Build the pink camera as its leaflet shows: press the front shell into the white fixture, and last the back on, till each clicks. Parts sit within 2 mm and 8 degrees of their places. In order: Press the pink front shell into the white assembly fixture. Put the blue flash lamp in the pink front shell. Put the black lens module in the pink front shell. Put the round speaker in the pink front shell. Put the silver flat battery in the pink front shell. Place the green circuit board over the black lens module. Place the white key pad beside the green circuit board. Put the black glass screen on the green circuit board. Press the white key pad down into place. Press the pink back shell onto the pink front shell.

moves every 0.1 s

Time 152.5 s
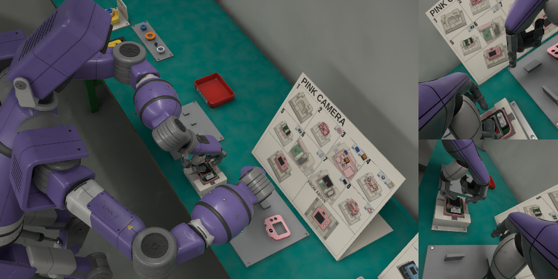C549 R523838487500600501509499600070t516489623i515605624m506543574r490540566e468789415 L498840513500600500414500450009t518470606i518435608m506457574r490460566e443792569

hold
hold
R511502494500494500500t500505501i500495501 L497499511500506500500e497495517
R523504488499487500500 L495497522500513500500
R530506486499483500500i500495501 L494496529500517500500
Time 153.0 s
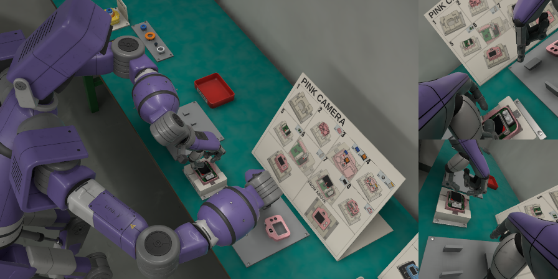C549 R528839484500600500500500600065t515491624i515599626m506543574r490540566e471790419 L497840517500600500409500458009t518470606i518435608m506457574r490460566e441791575

R532506484500482500500t500503501i500501500 L493496528500518500500
R531506483500483500500t500510502i500497501m500500499r500500499 L493496526500517500500
R529506485499484500500t500504501i500504499m500500501r500501500 L494496524500515500500
R525505488499486499500t500503501i500501500r500501500 L494496523500514500500
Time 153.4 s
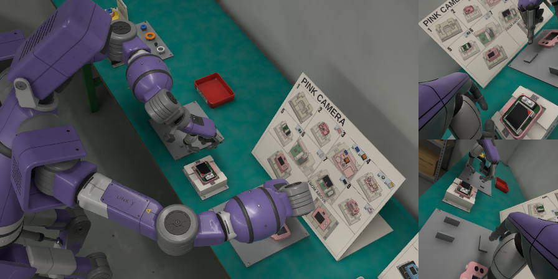C549 R539841478499600501478499598057t515497625i515596627m506543573r490540565e481792436 L494838527500600500402500479009t518470606i518435608m506457574r490460566e435790592

R519504491499490499500t500511501i500490501m500500498r500500498 L495496522500514501500e482494529
R513502493499493500500t500524501i500476502r500500497 L495496521499513501500e482494526
R506501496499496500500t501527500i501474501m500500497 L496498515499509500500
Rt501519499i501484499m500500497r500500497
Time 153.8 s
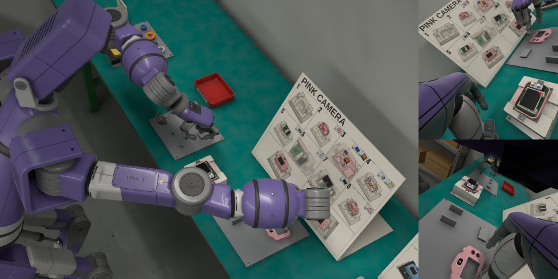C549 R546842475499600502465498594032t515513627i516578629m506543572r490541563e487788457 L492837536500600500400500498009t518470606i518435608m506457574r490460566e428788602

Rt499497498i499508497m500500503r500500503 L500500500
Rt499486498i499516498
Rt499480499i499521498
Rt500480499i500520498
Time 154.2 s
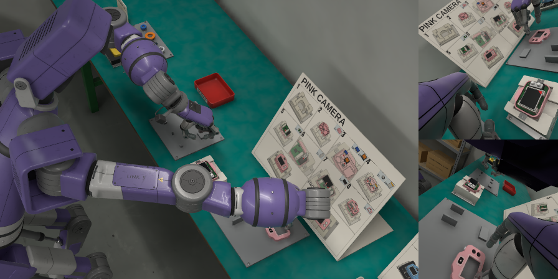C549 R546842475499600501465499594036t515512625i515582627m506543574r490541566e488788458 L492837537500600500400500499009t518470606i518435608m506457574r490460566e428788602

Rt500485500i500516499
Ri500509499
hold
R500500501e498502492 L500500501
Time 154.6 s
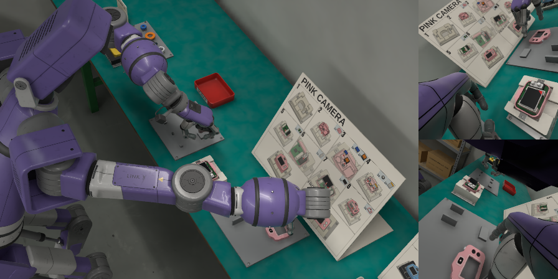C549 R546842475499600500465499594058t515497625i515597626m506543575r490541566e488788458 L492837537500600500400500499009t518470606i518435608m506457574r490460566e428788602

R499500503 L499500503 B500498500
R497500504 L497500505 B500494500
R496500507 L496500506 B500491500
R495501508 L495500508 B501489500
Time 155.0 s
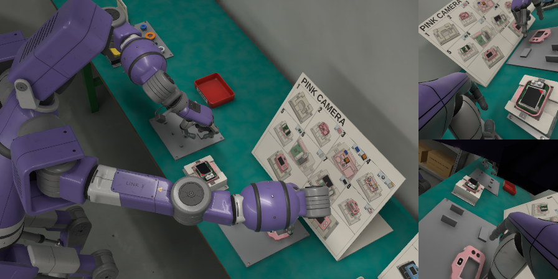C549 R546842475500600500465500594059t515497625i515597626m506543575r490541566e487790449 L492837537500600500400500499009t518470606i518435608m506457574r490460566e427788602

R494500511 L494500511 B501487500
R493500513 L493500513 B501486500
R493500513 L493500513 B500485500
R493500512 L493500512 B500486499
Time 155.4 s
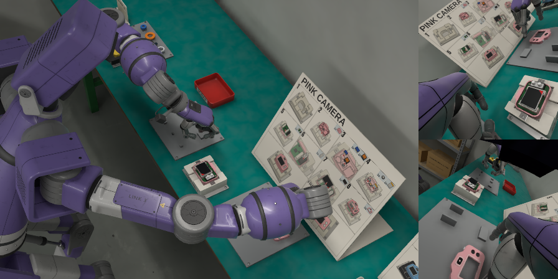C549 R547842475499600500465500594059t515497625i515597626m506543575r490541566e488792438 L492837537500600500400500499009t518470606i518435608m506457574r490460566e426789601

R493500512 L493500513 B500486499
R493500512 L494500512e490496510 B501487500
R494500510 L495500510 B501489500
R496500507 L496500507 B500491500
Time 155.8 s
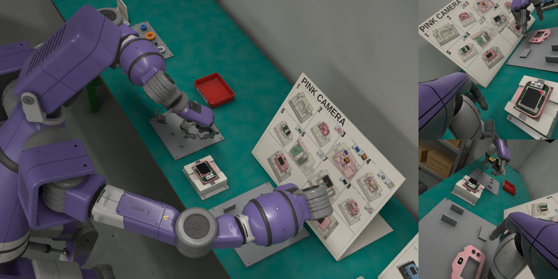C549 R546842475499600500465500594059t515497625i515597626m506543575r490541566e490793431 L492837537500600500400500499009t518470606i518435608m506457574r490460566e425788600

R497500505 L496501505 B500494500
L498500503
R500500501
hold
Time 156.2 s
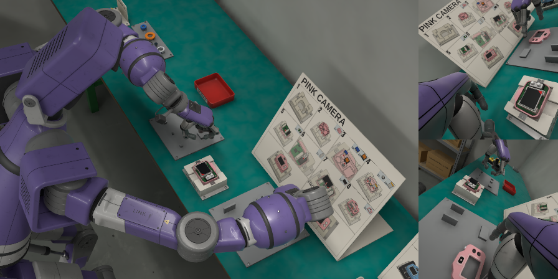C549 R546842474499600500465499594059t515497625i515597626m506543575r490541566e490793429 L492837537500600500400500500009t518470606i518435608m506457574r490460566e424788600

hold
hold
hold
hold
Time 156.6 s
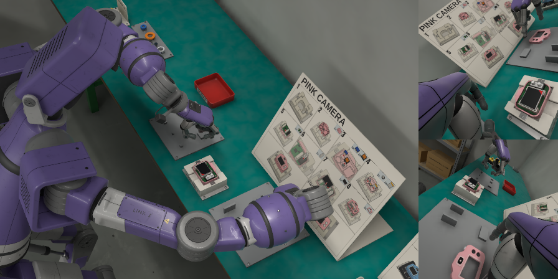C549 R546842475499600500465499594059t515497625i515597626m506543575r490541566e490793429 L492837537500600500400500499009t518470606i518435608m506457574r490460566e424788600

R497506497
R494513495500499500500
R495519496
R497521498500499499500
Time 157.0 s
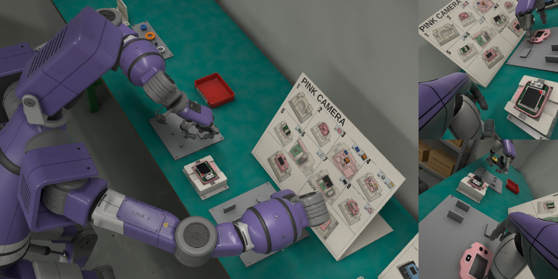C549 R545848473500600500464500593059t515497625i515597626m506543575r490541566e489795427 L492837537500600500400500499009t518470606i518435608m506457574r490460566e424788600

R499518499
R500513500
R500507500
hold
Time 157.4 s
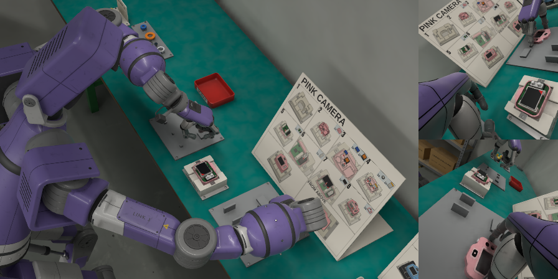C549 R544853473500600500464500593059t515497625i515597626m506543575r490541566e489798428 L492837537500600500400500499009t518470606i518435608m506457574r490460566e424788600

hold
Rt500506501i500494501m500500499r500500499
Rt500513502i500487502m500500497r500500497
Rt501518501i501482501
Rm500500497r500500497
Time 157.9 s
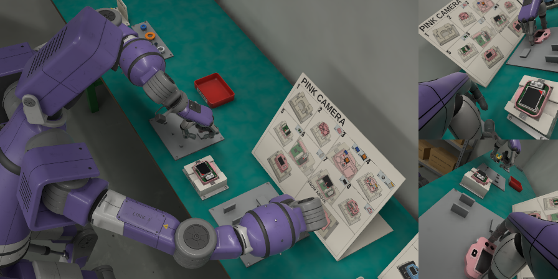C549 R544852473500600500464500593045t515506626i515588627m506544572r490541563e489798427 L492837537500600500400500499009t518470606i518435608m506457574r490460566e424788600

R500500500m500500497r500500497
R500493500t500512500i500488500m500500497
R500487500m500500497r500500497
R500489500m500500497
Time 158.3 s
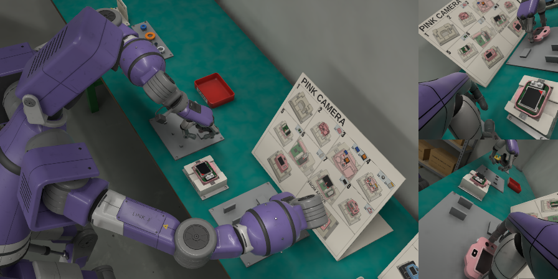C549 R545850473500600500464500593045t515506626i515588627m506544569r490541560e489797427 L492837537500600500400500499009t518470606i518435608m506457574r490460566e424788600

Ri501488500m500500497r500501497
hold
Rm500500497r500501498
hold
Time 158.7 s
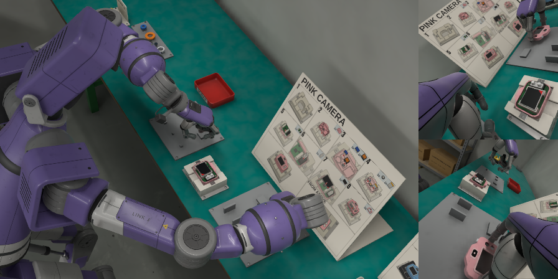C549 R545849473500600500464500593045t515506626i515588627m506544565r490542557e489796427 L492837537500600500400500499009t518470606i518435608m506457574r490460566e424788600

R500504500t501513500m500501498r500501498
R500508500
R500509500
R500508500t500510500i500491500
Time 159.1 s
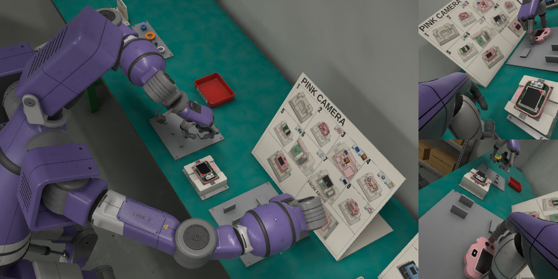C549 R545851473500600500464500593045t515506626i515588627m506544563r490543556e489798427 L492837537500600500400500499009t518470606i518435608m506457574r490460566e424788600

R500505500t500503500i500497500
Rt500499500i500501500r500500501
Rt500499500
Rt500498500i500501500
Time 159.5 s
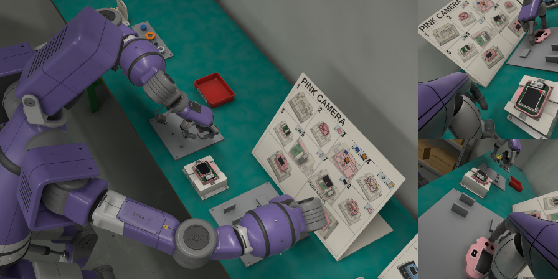C549 R545853473500600500464500593048t515504626i515589626m506545563r490543556e489798427 L492837537500600500400500499009t518470606i518435608m506457574r490460566e424788600

hold
hold
hold
R500499500
R502489501500504500500
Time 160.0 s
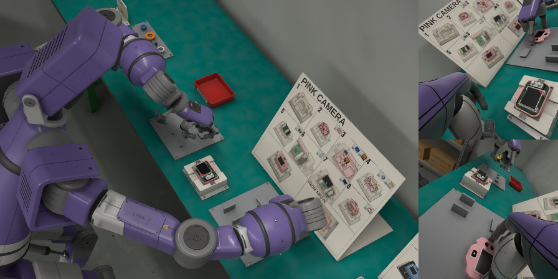C549 R544852473500600500464500593049t515503626i515590626m506545563r490543556e489798427 L492837537500600500400500499009t518470606i518435608m506457574r490460566e424788600

R504479501500508500500t500499500i500503500m500499502r500499502
R507476501500511500500t500497500i500505500m500499505r500498505
R508480501500512500500t500495499i500505499m500499507r500498506
R506488501500509500500i500504499m500500506r500499506
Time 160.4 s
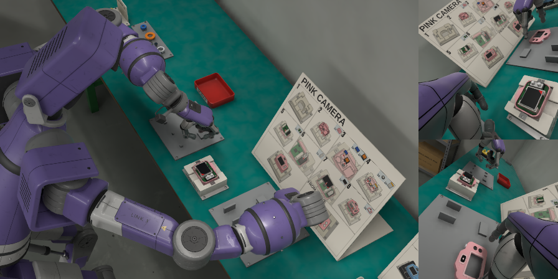C549 R547844474500600500477500597053t515500625i515594626m506543568r490541561e488795425 L492837537500600500400500499009t518470606i518435608m506457574r490460566e424788600

R503495501t500497499m500500506r500500505
Rt500498500i500502500r500500503e501496500
hold
Rt500499500
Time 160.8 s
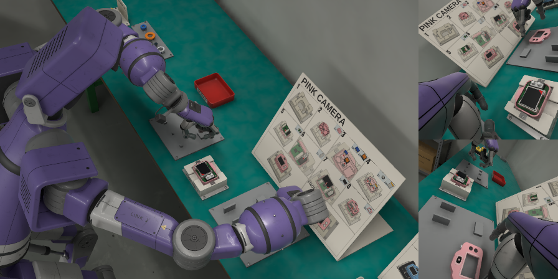C549 R548843474500600500480500598058t515497625i515597626m506543574r490540565e488794424 L492837537500600500400500499009t518470606i518435608m506457574r490460566e424788600

hold
R499501499500499500500r500500501
R494506499500495500500
R490511498500491500500
R492517498500488500500
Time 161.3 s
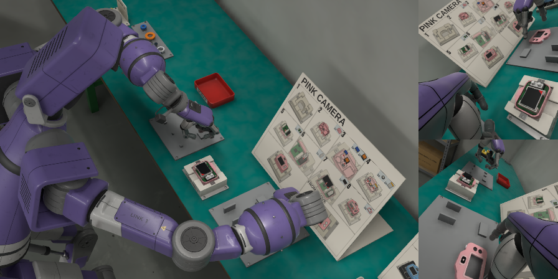C549 R546845473500600500474500596059t515496625i515597626m506543574r490540566e488795424 L492837537500600500400500499009t518470606i518435608m506457574r490460566e424788600

R496520499500488500500
R498518500
R500513500500497500500
R500507500
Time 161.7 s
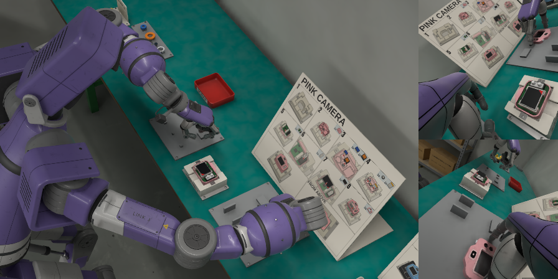C549 R545852473500600500463500593059t515496625i515597626m506543574r490540566e489798427 L492837537500600500400500499009t518470606i518435608m506457574r490460566e424788600

hold
R500500500
Rt500503501i500497501r500500499
Rt500509501i500491501m500500498r500500497
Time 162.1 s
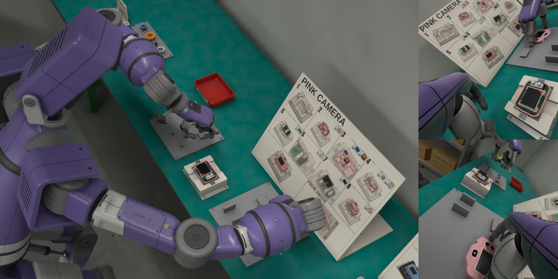C549 R544853473500600500463500593057t515497625i515596626m506543574r490540566e489798428 L492837537500600500400500499009t518470606i518435608m506457574r490460566e424788600

Rt500504500i500497500m500500501r500499500
Rt500507499i500493499m500500501r500500501
Rt500506499i500493499
Rt500508499i500491499
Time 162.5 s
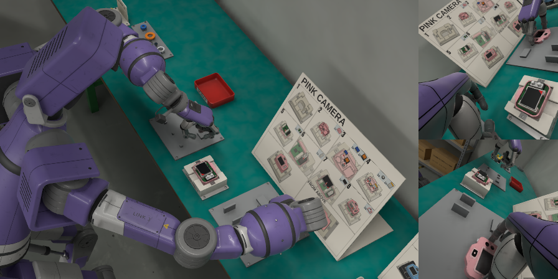C549 R544853473500600500463500593046t515505624i515589625m506543574r490540566e489798428 L492837537500600500400500499009t518470606i518435608m506457574r490460566e424788600

Rt500501500i500499500
Rt501508501i501493501m500500498r500500498
Rt501515500i501486500m500500497r500500497
Rt501517500i501484500m500500497
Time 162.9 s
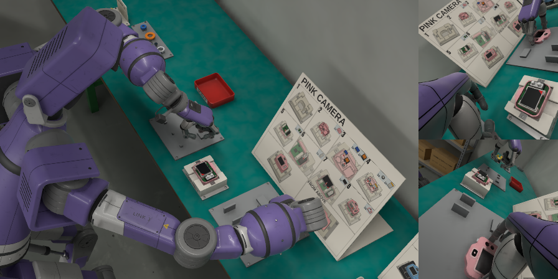C549 R544853473500600500463500593045t515506625i515588626m506543572r490540564e489798428 L492837537500600500400500499009t518470606i518435608m506457574r490460566e424788600

Rt500517499i501482499m500500497r500500497
R500496500t500518499m500500497r500500497
R500489500m500500497
R500487500m500500497r500500497
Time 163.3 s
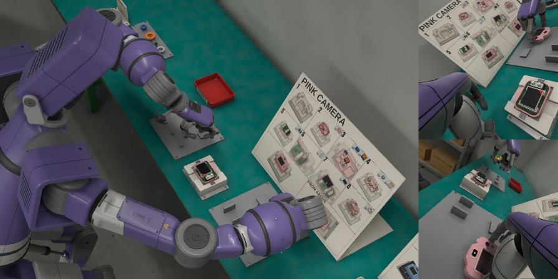C549 R544850473500600500463500593044t515506625i515588626m506543569r490540561e489797427 L492837537500600500400500499009t518470606i518435608m506457574r490460566e424788600

R500493500
Rm500500497r500501497
hold
Rt501517499m500500497r500501498
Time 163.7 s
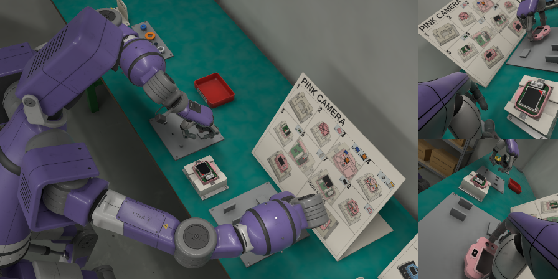C549 R544849473500600500463500593044t515506625i515588626m506543565r490541558e489796427 L492837537500600500400500499009t518470606i518435608m506457574r490460566e424788600

R500496501500504500500 L498499506500504500500
R499490501500511500500m500501498r500501499 L496498516500510500500
R497486502500516500500 L494496525500516500500
R495485504500519500500 L493495529500518500500
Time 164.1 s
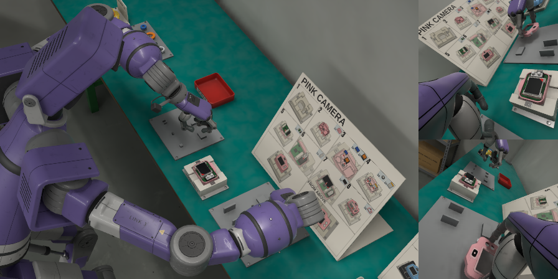C549 R544845474500600500479500598045t515506625i515588626m506544563r490542557e487796422 L490836545500600500401500516009t518470606i518435608m506457574r490460566e418787605

R493487506500520501500e488492475 L493496529500518500500
R492489507500519501500 L493497525500516500500
R490491508501519500500 L495498518500512500500
R489494509501519500500 L498499509
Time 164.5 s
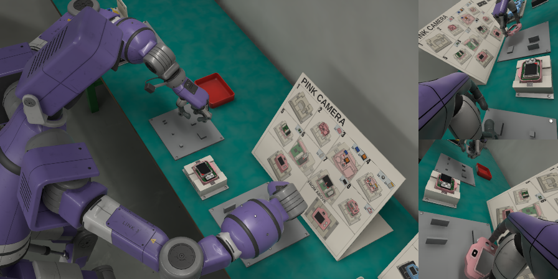C549 R540840477500600500508500600045t515506625i515588626m506544563r490542556e482793412 L488835554500600500407500536009t518470606i518435608m506457574r490460566e408786611

R489496509501519500500
R489496509500519500500
R488496510500519500500
R488497510501519500500
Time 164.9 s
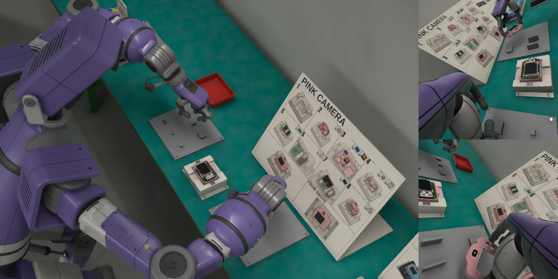C549 R535838481500600500535500594045t515506625i515588626m506544563r490542556e478791406 L488835554500600500407500536009t518470606i518435608m506457574r490460566e408786611

R488498510501519500500
R488499510501519501500
R489499510501519501500
R488500511500519500500
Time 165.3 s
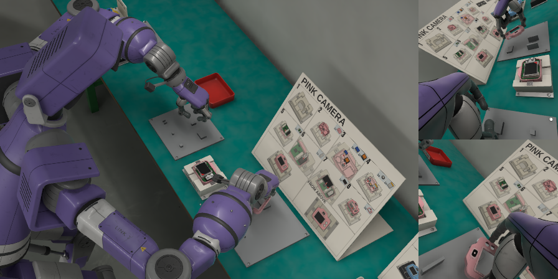C549 R530838485500600501560500580045t515506625i515588626m506544563r490542556e476790403 L488835554500600500407500536009t518470606i518435608m506457574r490460566e408786611

R488500510500519500500
R488500510500519500500
R488500511500520500500e505499506
R488500511500520500500
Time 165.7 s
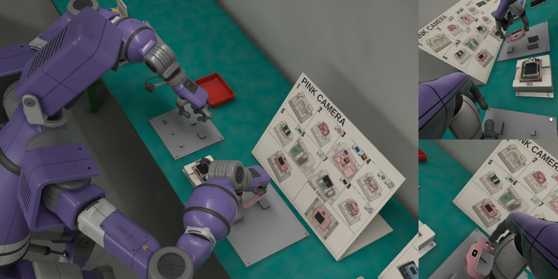C549 R525838490500600501580499561045t515506625i515588626m506544563r490542556e477790404 L488834554500600500407500536009t518470606i518435608m506457574r490460566e408786611

R488499510501520500500 L500500500
R488500510501519501500
R488499511500519501500
R488500511500520500500
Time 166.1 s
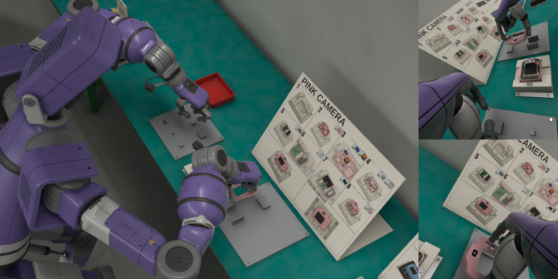C549 R520838494500600501593500536045t515506625i515588626m506544563r490542556e480792409 L488835554500600500407500536009t518470606i518435608m506457574r490460566e408786611

R488500510500519500500
R488500510500519500500
R488500511500519500500e514503527
R488500511500519500500
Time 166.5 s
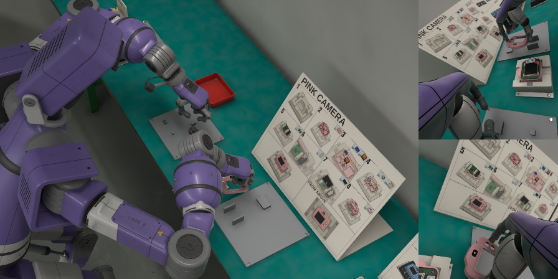C549 R515838499501600502600499508045t515506625i515588626m506544563r490542556e485794418 L488835554500600500407500536009t518470606i518435608m506457574r490460566e408786611

R488499510500520500500
R488499510500520501500
R488500511499519501500e511503531
R488501511499519500500e511495531
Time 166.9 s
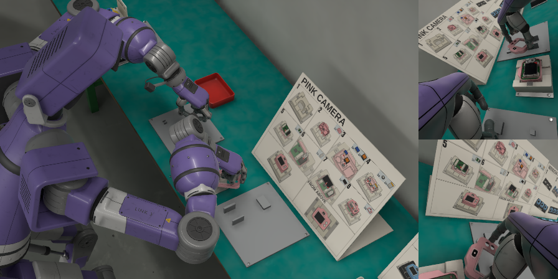C549 R510838503500600502598500480045t515506625i515588626m506544563r490542556e490796430 L488834554500600500407500536009t518470606i518435608m506457574r490460566e408786611

R488500510500519500500e510488531
R488500510500519500500e509485530
R488500510500519500500e508479529
R488500511500519500500e507473530
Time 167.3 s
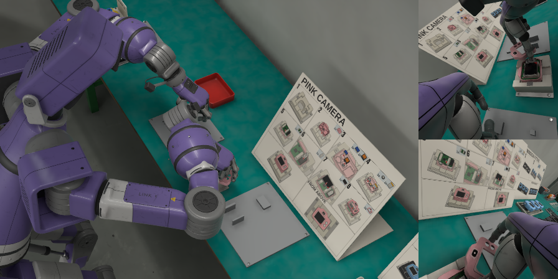C549 R505838507501600502588500453045t515506625i515588626m506544563r490542556e494790443 L488834554500600500407500536009t518470606i518435608m506457574r490460566e408786611

R488500511500519500500e505472530
R489500510500519500500e502478530
R488500510500520501500e500482530
R488502510500520501500e499485529
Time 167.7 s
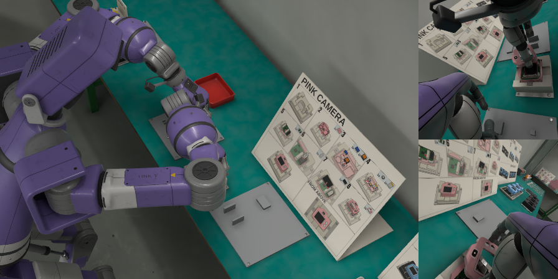C549 R500838511502600501572500430045t515506625i515588626m506544563r490542556e495780455 L488834554500600500407500536009t518470606i518435608m506457574r490460566e408786611

R488503510500519500500e498486527
R489504510500519500500e497487525
R491507508500516500500e496488523
R495512505500512501500e497491515
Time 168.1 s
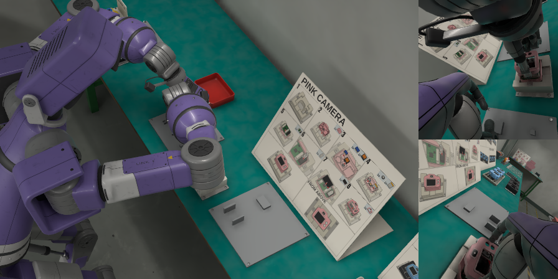C549 R496841515502600501552499414045t515506625i515588626m506544563r490542556e494775466 L488835554500600500407500536009t518470606i518435608m506457574r490460566e408786611

R498510502500507500500e498495509
R499505500500503500500e499498504
Re500500500
hold
hold
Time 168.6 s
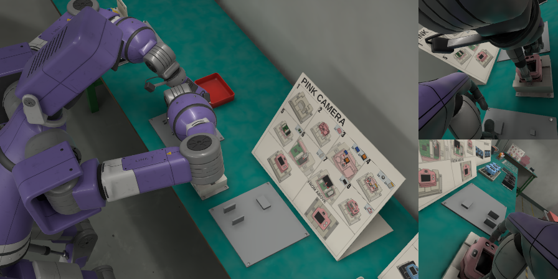C549 R495843515502600501548500412045t515506625i515588626m506544563r490542556e494774468 L488835554500600500407500536009t518470606i518435608m506457574r490460566e408786611

R500503500500500501500e499497503
R500505500e499496503
hold
R500501500
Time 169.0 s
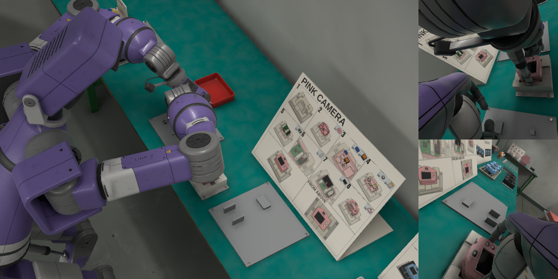C549 R495844515501600501548500412045t515506625i515588625m506544563r490542556e494772469 L488835554500600500407500536009t518470606i518435608m506457574r490460566e408786611

hold
Rt502518499r500501499
Rt502523498i501477498r500501500
Rt504539493i503462493m500500501r500500501
R501501500t505551486i505450486r500500501
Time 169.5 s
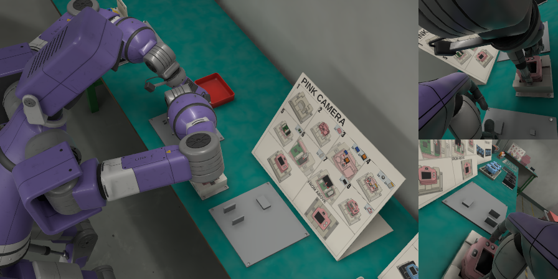C549 R495844515501600501548500412044t515507625i514587625m506544563r490543556e494773469 L488835554500600500407500536009t518470606i518435608m506457574r490460566e408786611

R501504500i506450485m500501500
R500507500t505552485i505448484r500500499e499496503
R501509500e498495506
R501512499t507550485m500500499e499499504
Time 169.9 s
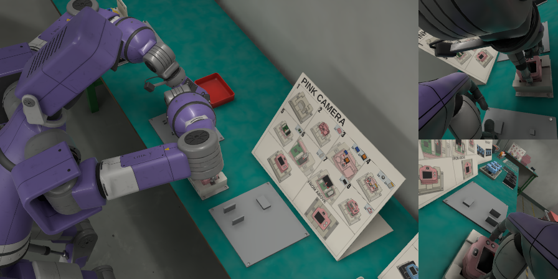C549 R495844516502600501548500412043t514509625i516589625m506545563r490543556e493771470 L487834554500600500407500536009t518470606i518435608m506457574r490460566e408786611

R501514498t505547486i504450487e500504503
R501515498t504541490i503454491e500506503 Le501497500
R501514498t504538492i503458493
R501513498t504535494i503462495
